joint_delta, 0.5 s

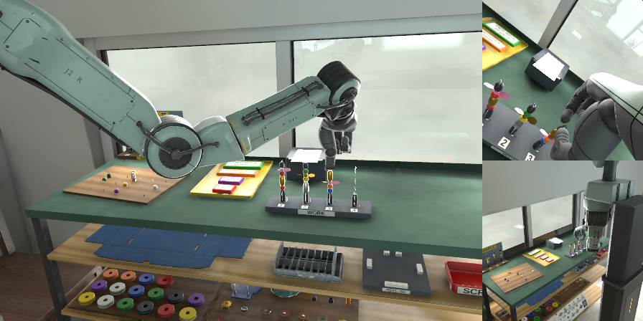R joints 53 36 73 33 -86 -52, 578 -453 119, 5 1 -100, 100 7 5, 3, tips 22 40 129, 24 72 131, 9 53 77, -13 51 68. Torso joints 672. Base. Camera -364 -590 466, 88 35 -32, 35 -94 -6

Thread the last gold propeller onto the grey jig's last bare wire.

R500504517499483511502t500498500i500503499m500499512r500498511 B500500500
